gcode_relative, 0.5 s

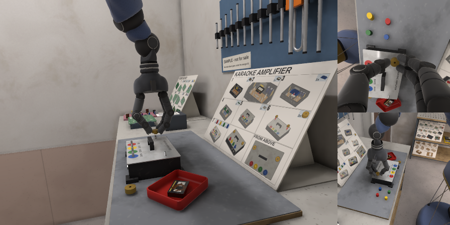R 678 11 99, 0 0 -100, 98 -21 0, 14, tips 0 -20 176, 15 17 178, -15 17 178. Base. Camera 419 -614 252, 45 88 -16, 88 -46 -7

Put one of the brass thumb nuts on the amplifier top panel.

G91 G1 X-1.3 Y0.6 Z-2.7 A0.0 B0.0 C0.0 S0.1
